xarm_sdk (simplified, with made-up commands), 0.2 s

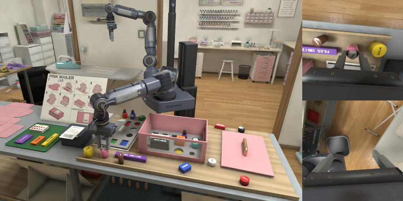R 345 -342 433, 0 0 -100, 0 -100 0, 110. L 507 572 68, 0 0 -100, 87 -50 0, 35. Base. Camera 520 1418 655, -25 -88 -40, -96 27 0
right.set_servo_cartesian([345.0, -342.3, 433.4, -180.0, 0.1, -0.1])
right.set_gripper_position(850)
left.set_servo_cartesian([506.6, 572.0, 68.0, 179.9, -0.1, 60.0])
left.set_gripper_position(269)
base.move(0.0, 0.0, 0.0)

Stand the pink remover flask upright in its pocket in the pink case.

right.set_servo_cartesian([345.0, -342.2, 433.5, -179.9, 0.0, -0.1])
left.set_servo_cartesian([506.6, 571.9, 68.1, 179.8, -0.1, 59.9])
left.set_gripper_position(0)
base.move(0.1, 0.0, 0.0)
